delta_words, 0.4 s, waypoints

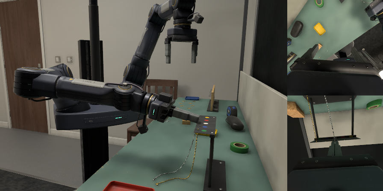R 145 165 573, 92 21 -33, 34 0 94, 1. L 150 5 840, 0 100 0, -91 0 -42, 110. Camera 328, 0 17 99, 100 0 0

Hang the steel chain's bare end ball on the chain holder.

R right 6 down 1 near 2 close 1 L right 0 tipaway 0
